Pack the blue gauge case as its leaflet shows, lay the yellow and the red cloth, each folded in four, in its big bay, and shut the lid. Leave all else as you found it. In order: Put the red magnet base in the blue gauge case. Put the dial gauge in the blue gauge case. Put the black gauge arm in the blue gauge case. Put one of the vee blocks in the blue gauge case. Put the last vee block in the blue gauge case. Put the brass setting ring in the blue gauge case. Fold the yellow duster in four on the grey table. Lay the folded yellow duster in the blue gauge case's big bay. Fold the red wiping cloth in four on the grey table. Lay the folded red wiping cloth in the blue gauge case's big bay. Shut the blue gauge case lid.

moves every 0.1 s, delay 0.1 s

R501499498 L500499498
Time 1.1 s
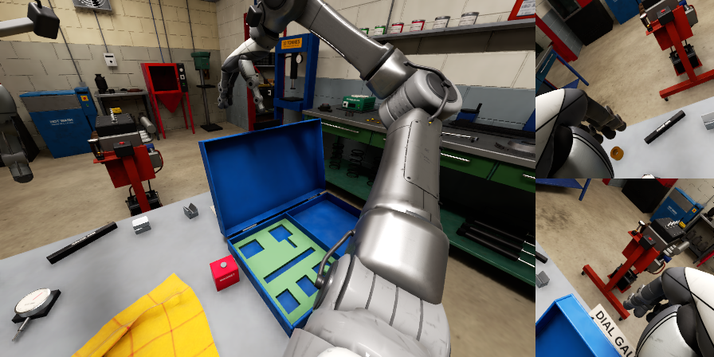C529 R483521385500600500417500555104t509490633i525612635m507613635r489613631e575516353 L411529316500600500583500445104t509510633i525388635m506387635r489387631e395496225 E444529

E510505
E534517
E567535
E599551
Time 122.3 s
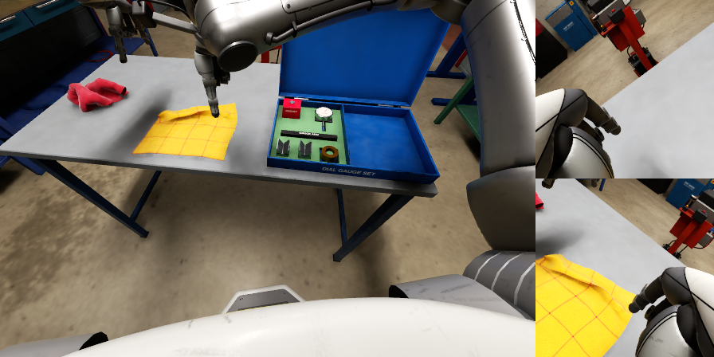C554 R472565356490599492489507599074t509490633i517612634m506547580r489543572e570509338 L408561410500600500489500401073t509510633i516388634m507453580r489456571e378527301 E492554

R518492506505514493500e491485494
R515493504504511494500e493489496
R511494502503507496500
R506496500502503498500
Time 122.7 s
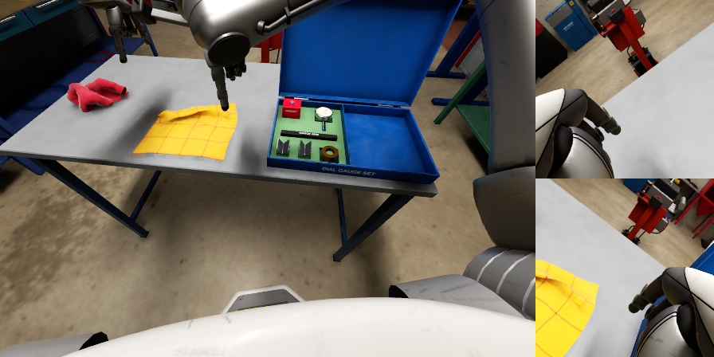C554 R479562359499600499510501600074t509490633i517612634m506547580r489543572e567501335 L408561410500600500489500401073t509510633i516388634m507453580r489456571e378527301 E492554

hold
hold
hold
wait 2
R503498498
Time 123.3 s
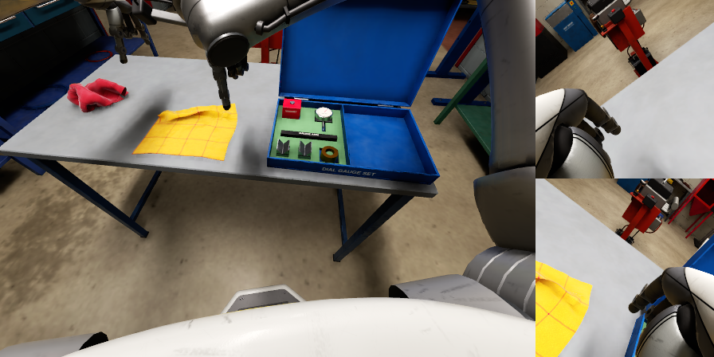C554 R480562359500600500511500599074t509490633i517612634m506547580r489543572e567500335 L408562410500600500489500401073t509510633i516388634m507453580r489456571e378527301 E492554

hold
hold
hold
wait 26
L502501499499497500500t500496501i500505501
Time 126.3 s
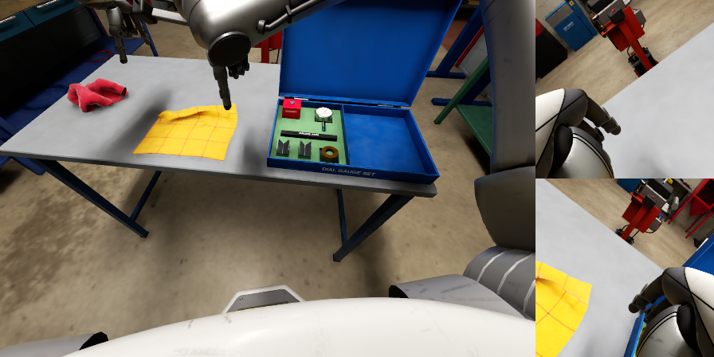C554 R480561359500600500511500599074t509490633i517612634m506547580r489543572e567500335 L408562410500600500489500401073t509510633i516388634m507453580r489456571e378527301 E492554

L502504498498494500500t501493501i500509501
L502509497496489500500t501490501i500511501
L502513495494484500500t502490500i500510500
L503517494492479500500t502491500i500510500
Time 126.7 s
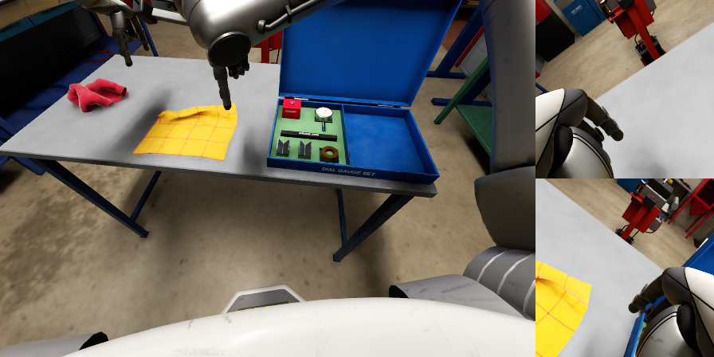C554 R480561359500600500511500599074t509490633i517612634m506547580r489543572e567500335 L408565409501600495501495400059t510501634i516399636m507453580r489456571e379527302 E492554

L503520494491476499500t501491500i500510500e514502512
L502522494491475498500t502490500i500510500e515503513
L502522494491474497500t502490500i500510500e516505514
L501522493491474496500t501491500i500510500
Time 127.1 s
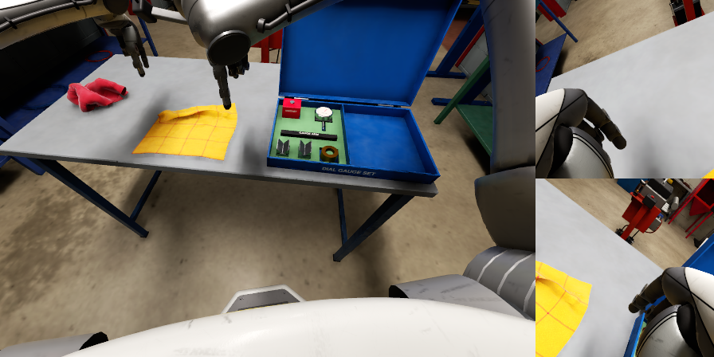C554 R480561359500600500511500599074t509490633i517612634m506547580r489543572e567500335 L408574406508598483536482408040t512488634i516413635m507453580r489456571e383528306 E492554

L502522493491475496500t501491500i500510500
L501522493492475495500t501492500i500505500
L501522492492475494500t501493500i500504500
L500522491493475493500t500497499i501509499r500500499
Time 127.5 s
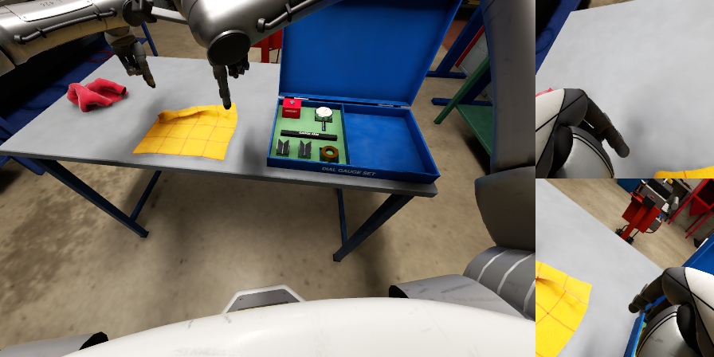C554 R480561359500600500511500599074t509490633i517612634m506547580r489543572e567500334 L409584403524594477565467432024t514478634i516423636m507453580r489456571e388531310 E492554

L501522492494475493500t500501500i500502500r500500501
L500522492495477493500t500499500r500500501
L501522493496481494500e503512503
L500520494497486496500e503509503
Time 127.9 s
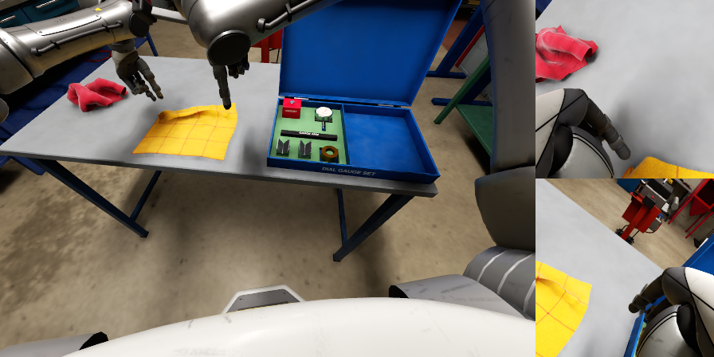C554 R480561359500600500511500599074t509490633i517612634m506547580r489543572e567500334 L410594400542589481580454462020t514476634i517426635m507453580r489456572e389537311 E492554

L501517496498491497500i500499500
L501511498499495498500
L501506499
hold
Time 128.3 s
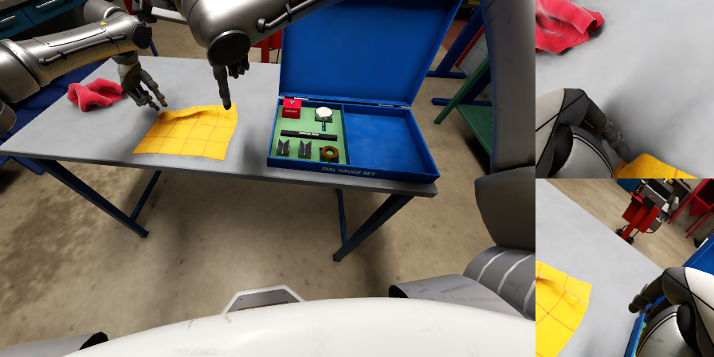C554 R480561359500600500511500599074t509490633i517612634m506547580r489543572e567500334 L410601400548586484582450473020t514475634i517425636m507453580r489456572e389540311 E492554

L501500498
hold
L501499499
hold
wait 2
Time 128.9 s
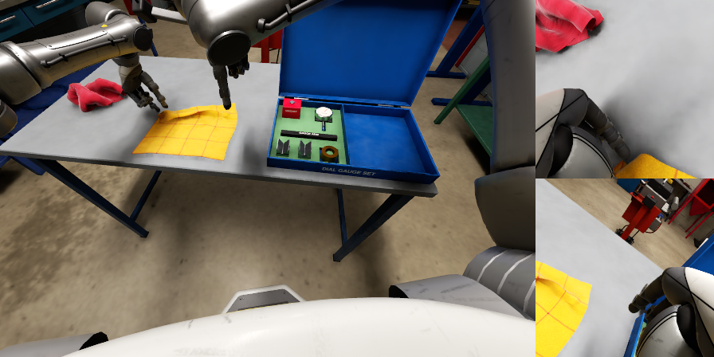C554 R480561359500600500511500599074t509490633i517612634m506547580r489543572e567500334 L410601400547587484582450473020t514475634i517424636m507453580r489456572e389540311 E492554

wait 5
L501500499
L501502499
L502505498
L502506498
L503505497
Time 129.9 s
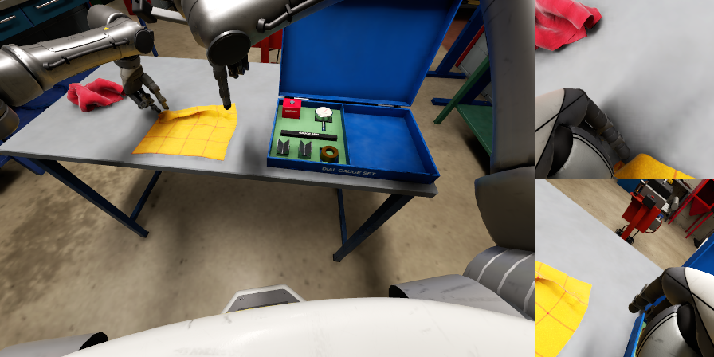C554 R480561359500600500511500599074t509490633i517612634m506547580r489543572e567500334 L410603399547587484582450473020t514475634i517424636m507453580r489456572e389541311 E492554

L505503497
L505501497
L504500497
hold
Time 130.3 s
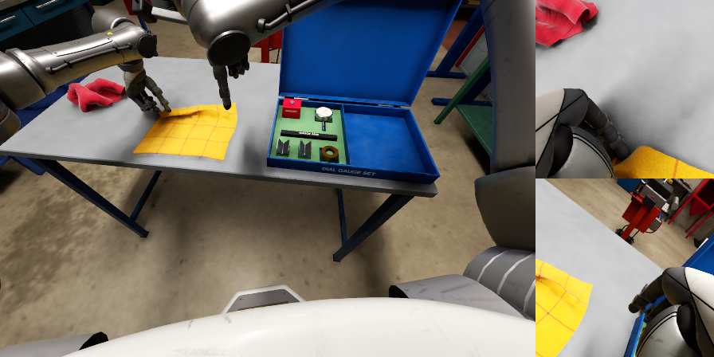C554 R480561359500600500511500599074t509490633i517612634m506547580r489543572e567500335 L412605399547587484582450473020t514475634i517424636m507453580r489456572e388542311 E492554

hold
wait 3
L503498499
hold
hold
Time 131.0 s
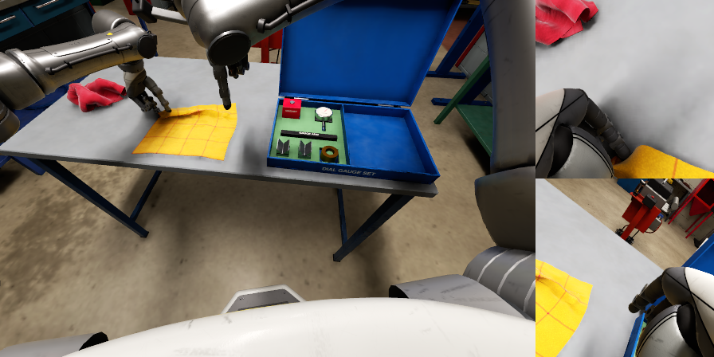C554 R480561359500600500511500599074t509490633i517612634m506547580r489543572e567500335 L412605399547587484582450473020t514475634i517425636m507453580r489456572e388542311 E492554

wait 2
Lt501497500i500504500
Lt501495500i500505500
Li500505500
Lt501496500i500505500
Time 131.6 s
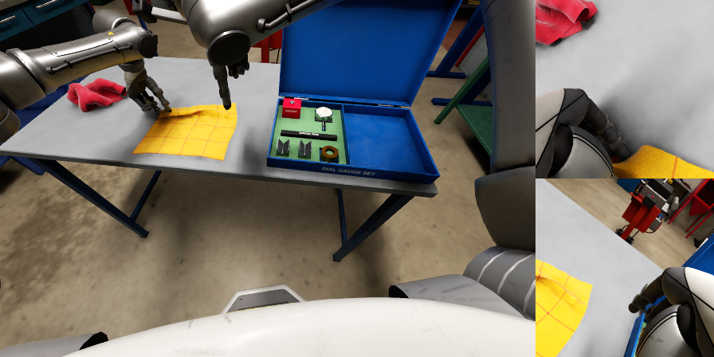C554 R480561359500600500511500599074t509490633i517612634m506547580r489543572e567500335 L412605399547587484582450473016t515472634i517428636m507453580r489456572e388542311 E492554

Lt501497500i500505500
Lt500497500i500506500
Lt500497500i500506500
Lt501496500i501506500
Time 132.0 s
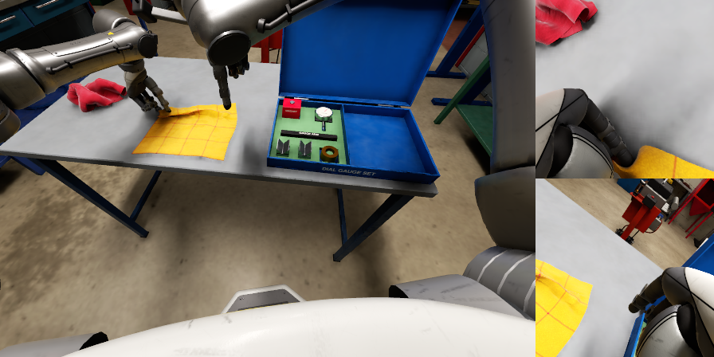C554 R480561359500600500511500599074t509490633i517612634m506547580r489543572e567500335 L412605399547587484582450473008t516468634i517434636m507453580r489456572e388542311 E492554

Lt501496500i501506500
Lt501496500i501506500
Lt501496500i501506499
Lt501496500i501507498
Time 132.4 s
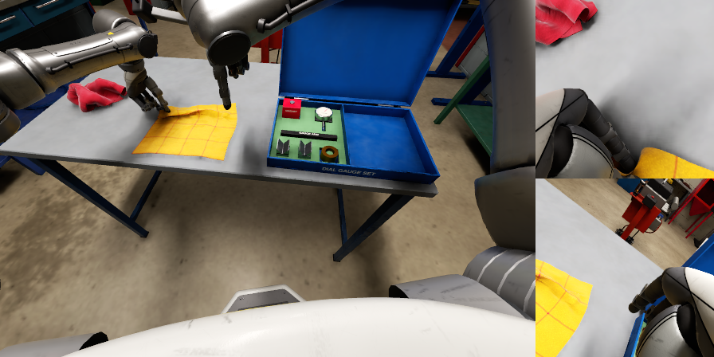C554 R480561359500600500511500599074t509490633i517612634m506547580r489543572e567500335 L412605399547587484582450473000t516463634i518441636m507453580r489456572e388542311 E492554

Lt501496500
Lt501495500
Lt501494500
Lt501493499
Lt501495499i500502500r500500499
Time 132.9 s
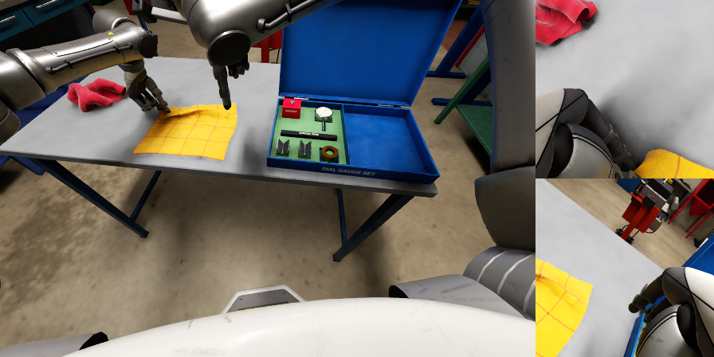C554 R480561359500600500511500599074t509490633i517612634m506547580r489543572e567500335 L412605399547587484582450473000t517461635i518444636m507453580r489456572e388542311 E492554

Lt502481493i503516494m500500498r500500498
Lt504468486i506530486m500500496r500500497
Lt505461480i507537478r500500497
L501500499t505462481m500500497r500500497
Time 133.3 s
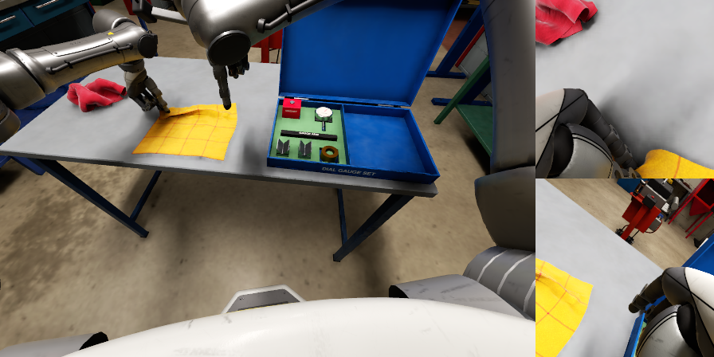C554 R480561359500600500511500599074t509490633i517612634m506547580r489543572e567500335 L412605399547587484582450473000t517459635i519444636m507453577r489456569e388542311 E492554

Lt505461480i507537479m500500497r500500497
L500500498t505462481m500500497r500500497
L500500498t505462481m500500497r500500497
L500501499t505461480m500500497r500499497
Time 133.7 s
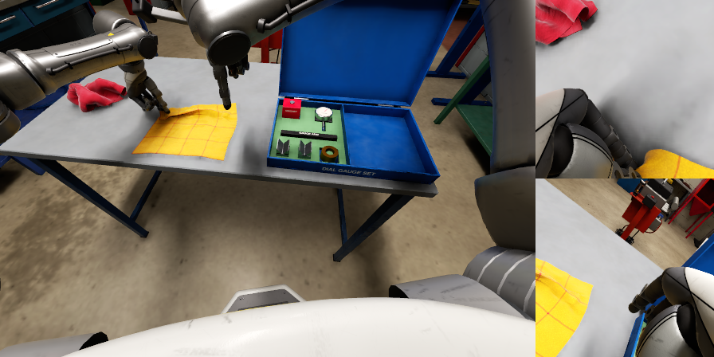C554 R480561359500600500511500599074t509490633i517612634m506547580r489543572e567500334 L412605399547587484582450473000t517459635i518444636m507453573r489456565e388542311 E492554

L500501499t505461480m500500497r500499497
L500500499t505461480m500500497r500499497
L500500499t505461480m500499497
L500500499t505461480r500499499
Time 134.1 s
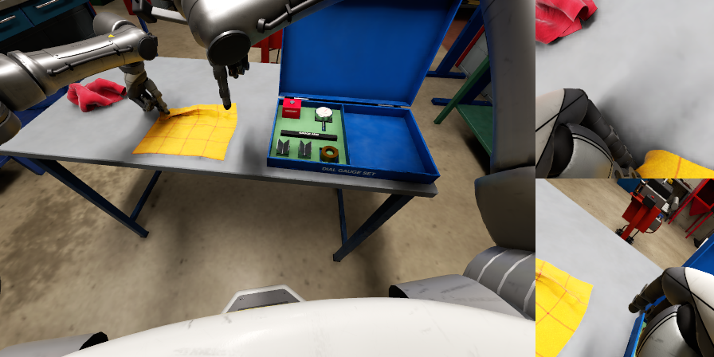C554 R480561359500600500511500599074t509490633i517612634m506547580r489543572e567500334 L412606399547587484582450473000t517459635i518444636m507453569r489455561e388543311 E492554

L500500499t505461480m500499499r500498499
L500500499t505461480
Lt505461480
Lt505461480
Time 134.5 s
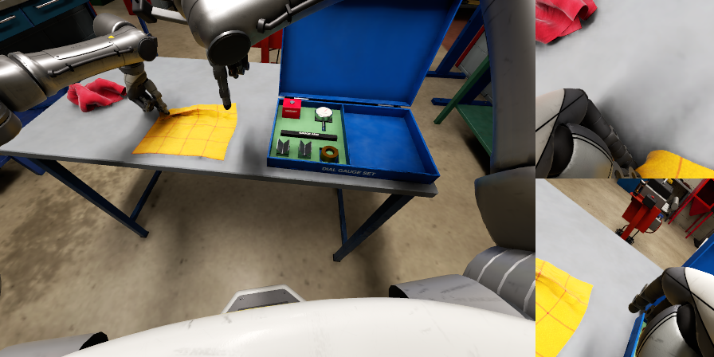C554 R480561359500600500511500599074t509490633i517612634m506547580r489543572e567500335 L411607399547587484582450473000t517459635i518444636m507451568r489453560e388543311 E492554

Lt505461480
Lt505461480
Lt505461480
Lt505461480
Lt505461480
Lt505461480
Lt505461480
Lt505461480
Lt505461480
Lt505461480
Lt505461480
Lt505461480
Lt505461480
Lt505461480
L501497499501501502500t505461480
L502494501503502505500t505461480
L503489504505504510500t505461480
L505484506506507515500t505461480
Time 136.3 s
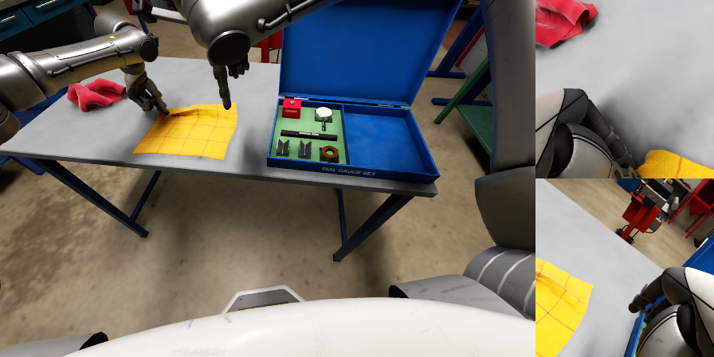C554 R480561359500600500511500599074t509490633i517612634m506547580r489543572e567500334 L411606399544588485583453471000t517459635i518444636m507451568r489453560e388543311 E492554

L507484509509508519500t505461480
L507488511511509521500t505461480
L507494513512510521500t505461480
L507498515514511521500t505461480e509501506
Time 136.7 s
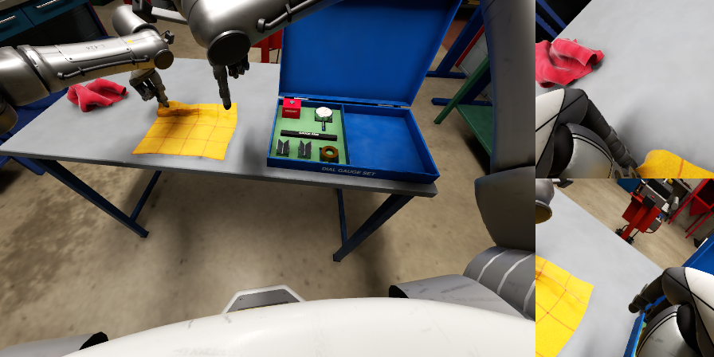C554 R480561359500600500511500599074t509490633i517612634m506547580r489543572e567500335 L412600404518598493588481457000t517459635i518445636m507451568r489453560e390539312 E492554

L507501515515512521500t505461480e508502505
L506501515515512521500t505461480
L506501515515511521500t505461480
L506502514514510519500t505461480
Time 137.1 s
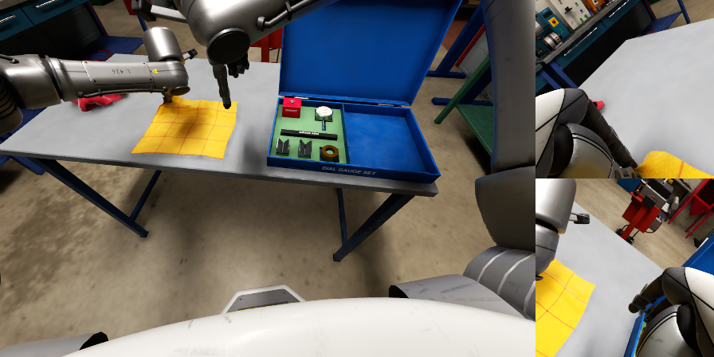C554 R480560359500600500511500599074t509490633i517612634m506547580r489543572e567499334 L413600412487598513579519442000t517459635i518445636m507451568r489453560e393539314 E492554

L505503510511508515500t505461480
L502501506508506510500t505461480
L502500503505503506500t505461480
L501500500502501502500t505461480
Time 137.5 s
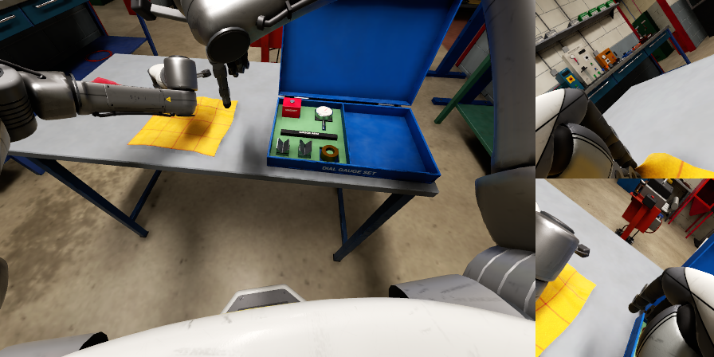C554 R480560359500600500511500599074t509490633i517612634m506547580r489543572e567499334 L414600417468589531564545438000t517459635i518445636m507451568r489453560e395542316 E492554

Lt505461480
Lt505461480
Lt505461480
Lt505461480
Lt505461480
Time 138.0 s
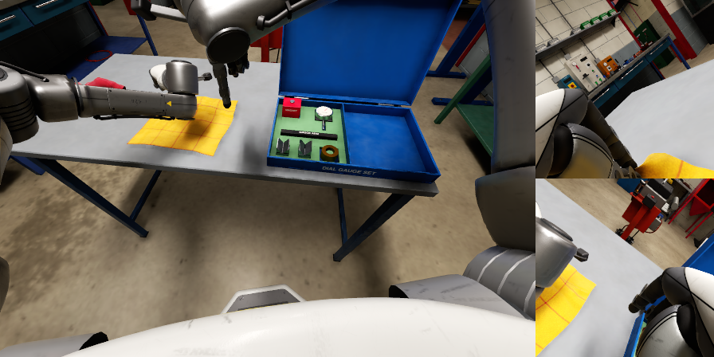C554 R480560359500600500511500599074t509490633i517612634m506547580r489543572e567499334 L414600418466588533563547438000t517459635i518445636m507451568r489453560e395543316 E492554

Lt505461480
Lt505461480
Lt505461480
Lt505461480
Lt505461480
L501499499501500501500t505461480
L502501498503500503500t505461480
L504504495504500504500t505461480
L506507493503500503500t505461480
L507507493t505461480
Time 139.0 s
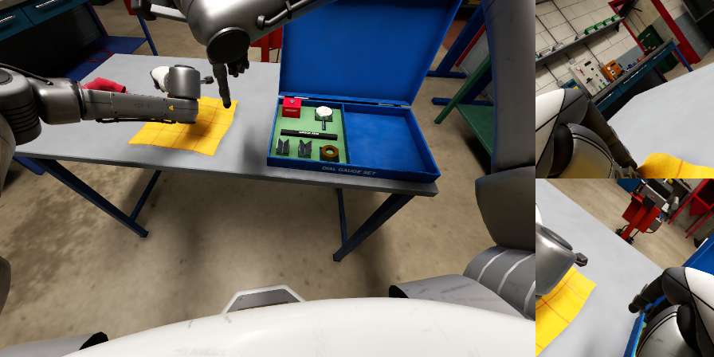C554 R480560359500600500511500599074t509490633i517612634m506547580r489543572e567499334 L415601417464586536561551440000t517459635i518445636m507451568r489453560e396544316 E492554

L507506493498500499500t505461480
L506505493495500495500t505461480
L506503493492500492500t505461480e500494501
L504502495489500489500t505461480
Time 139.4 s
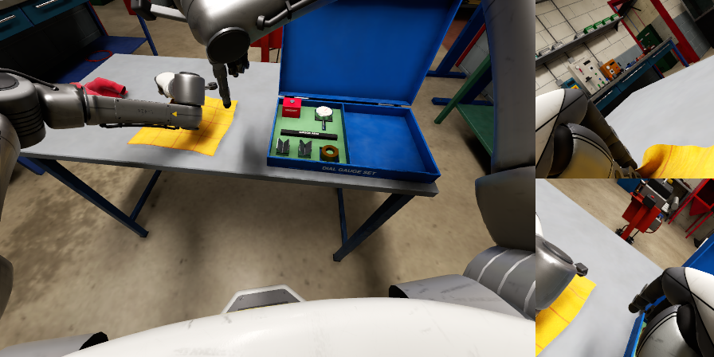C554 R480560359500600500511500599074t509490633i517612634m506547580r489543572e567499334 L418605414465587534563548439000t517459635i518445636m507451568r489453560e396546316 E492554

L502500497486500486500t505461480
L501500499483500483500t505461480
L501499500482500481500t505461480
L500499500483500483500t505461480
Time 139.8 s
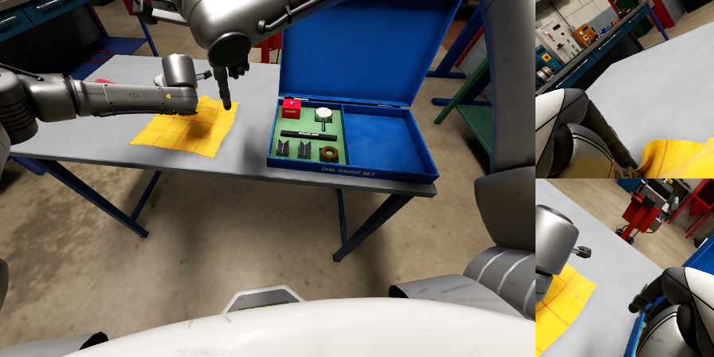C554 R480561359500600500511500599074t509490633i517612634m506547580r489543572e567500335 L419607413484598515570522432000t517459635i518445636m507451568r489453560e394543315 E492554

L500498499487500487500t505461480
L501498499492500491500t505461480
L501499499496500496500t505461480
Lt505461481
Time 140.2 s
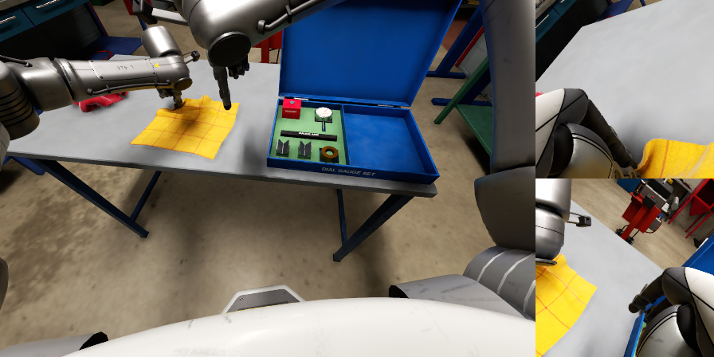C554 R480561359500600500511500599074t509490633i517612634m506547580r489543572e567500335 L420607412505600495571493430000t517459635i518444636m507451568r489453560e395542316 E492554

Lt505461481
Lt505461480
Lt505461480
Lt505461480
Lt505461480
L500500499t505461480
Lt505461480
Lt505461480
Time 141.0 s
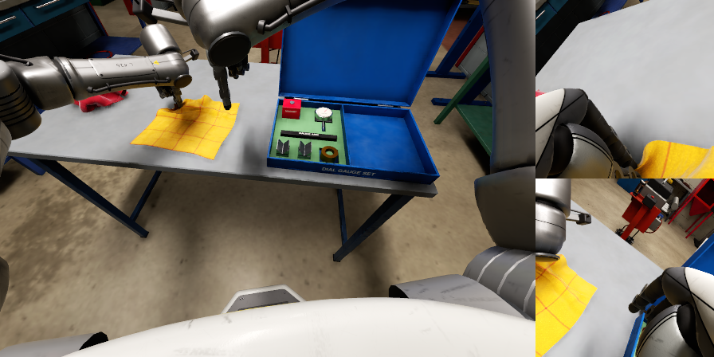C554 R480561359500600500511500599074t509490633i517612634m506547580r489543572e567500335 L420607412506600494571492430000t517459635i518444636m507451568r489453560e396542316 E492554

Lt505461480
Lt505461480
Lt505461480
Lt505461480
Lt505461480
Lt505461480
Lt505461480
Lt505461480
L500495499t505461480
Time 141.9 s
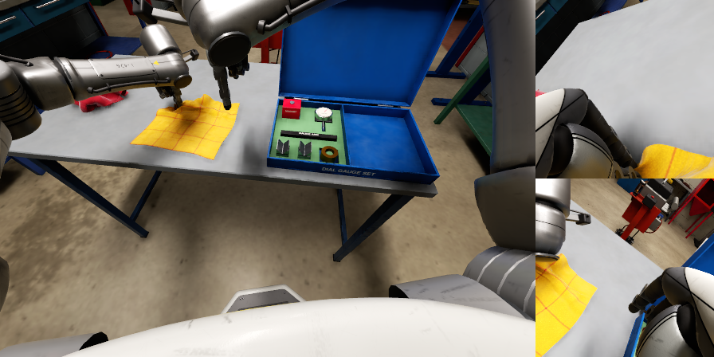C554 R480561359500600500511500599074t509490633i517612634m506547580r489543572e567500335 L420607412506600494571492430000t517459635i518444636m507451568r489453560e396542316 E492554

L501490499499501499500t505461480
L502482499498501498500t505461480e503490500
L502475499498501497500t505461480e504485501
L503470498497502497500t505461480
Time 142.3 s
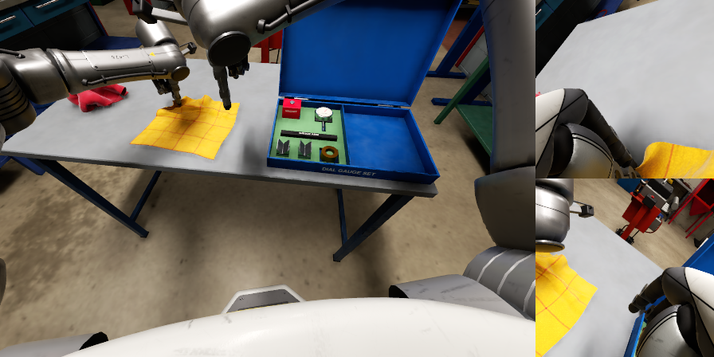C554 R480561359500600500511500599074t509490633i517612634m506547580r489543572e567500334 L420602412508599492570489430000t517459635i518444636m507451568r489453560e396539316 E492554

L504470497496502497500t505461480
L508474493495502496500t505461480
L512480487494501495500t505461480
L516486482494500494500t505461480
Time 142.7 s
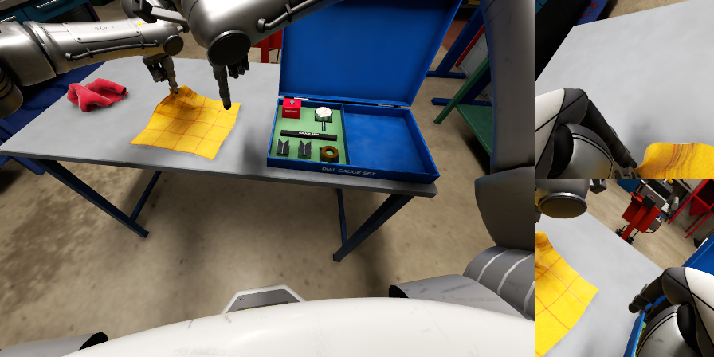C554 R480561359500600500511500599074t509490633i517612634m506547580r489543572e567500334 L423591410513598486568481429000t517459635i518444636m507451568r489453560e396532315 E492554

L520491479493500494500t505461480
L521494478493500493500t505461480
L520497478493500493500t505461480
L518502480493500494500t505461480
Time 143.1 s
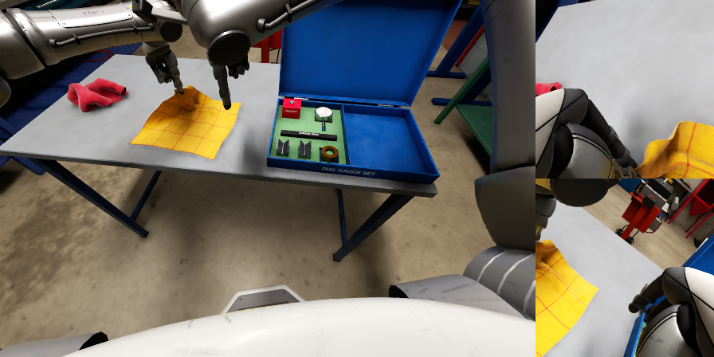C554 R480561359500600500511500599074t509490633i517612634m506547580r489543572e567500335 L431587401523595477565468431000t517459635i518444636m507451568r489453560e395530314 E492554

L516508483493500494500t505461480
L515513485494500494500t505461480e502507503
L513516486494500495500t505461480e502507502
L512517486494500495500t505461480
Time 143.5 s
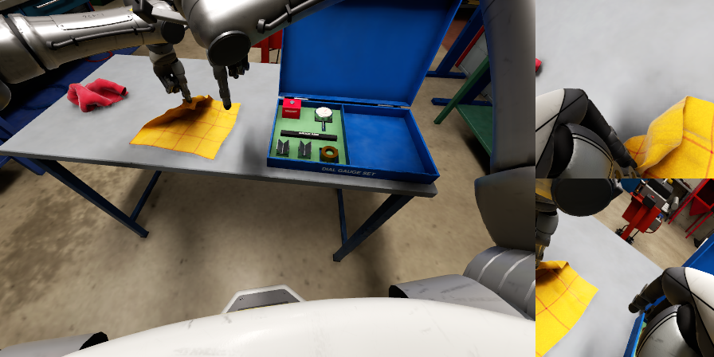C554 R480561359500600500511500599074t509490633i517612634m506547580r489543572e567500335 L438592394531590469562456435000t517459635i518444636m507451568r489453560e394531314 E492554

L512518486494500495500t505461480
L512517487495500495500t505461480
L511516488495500495500t505461480
L509512491496500496500t505462480
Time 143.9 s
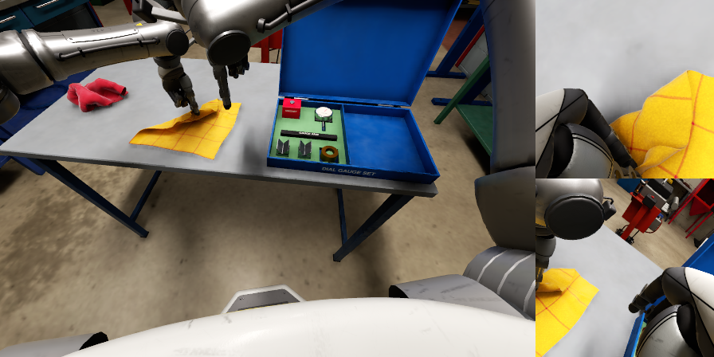C554 R480561359500600500511500599074t509490633i517612634m506547580r489543572e567500335 L444599388537585462558447439000t517458635i518444636m507451568r489453560e393535314 E492554

L506507494t505462480
L503502496499501499500t505462481
L501500497t505462481
Lt505462481
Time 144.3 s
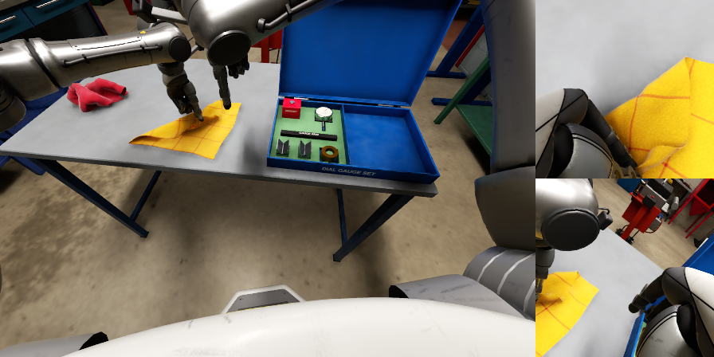C554 R480561359500600500511500599074t509490633i517612634m506547580r489543572e567500335 L446602386539582459556443440000t517458635i518444636m507451568r489453560e393538314 E492554

Lt505462481
Lt505462481
Lt505462480
Lt505462480
Lt505462481
Lt505462481
Lt505462481
Lt505462481
Lt505462481
Lt505462480
Lt505462480
Lt505462481
Lt505462481
Lt505462481
Lt505462481
Lt505462481
Lt505462480
Lt505462480
Lt505462481
Lt505462481
Lt505462481
Lt505462481
Lt505462481
Lt505462480
Lt505462480
Lt505462481
Lt505462481
Lt505462481
Lt505462481
Lt505462481
Lt505462480
Lt505462480
Lt505462481
Lt505462481
Lt505462481
L501499499t505462481
L502500498501500501500t505462481
L504500496503500502500t505462480
L507501493505499504500t505462480
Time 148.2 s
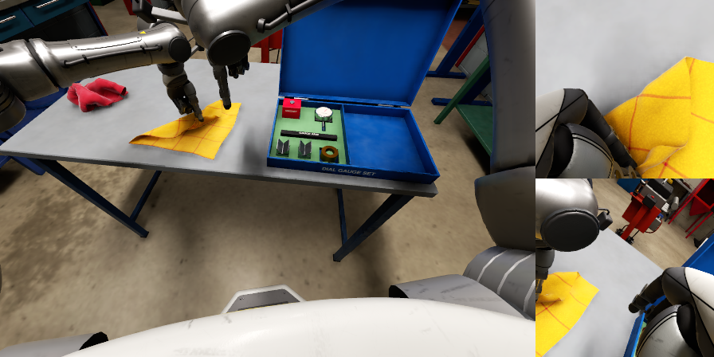C554 R480561359500600500511500599074t509490633i517612634m506547580r489543572e567500334 L446603385539583459557444440000t517458635i518444636m507451568r489453560e393538314 E492554

L509503491507499507500t505462481
L510504489507500507500t505462481
L510504489507500506500t505462481
L509504491503500503500t505462481
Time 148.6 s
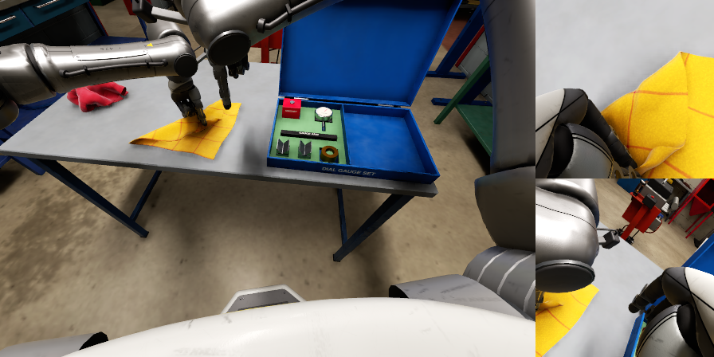C554 R480561359500600500511500599074t509490633i517612634m506547580r489543572e567500335 L449604383532589467561454436000t517458635i518444636m507451568r489453560e391537313 E492554

L508503492498500499500t505461481
L506503493495500496500t505461481
L505502495493500494500t505462480
L503500496494500495500t505462480
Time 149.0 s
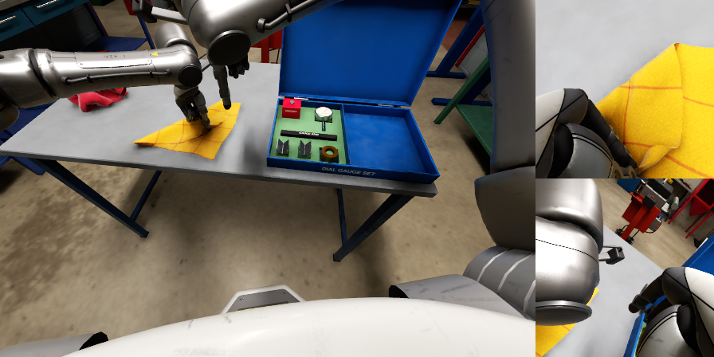C554 R480561359500600500511500599074t509490633i517612634m506547580r489543572e567500335 L452606379532589467561454436000t517458635i518444636m507451568r489453560e391538313 E492554

L501497498t505462480
L498489501501500500500t505462480
L495479505503500502500t505462480e502487500
L492472508505500505500t505462481
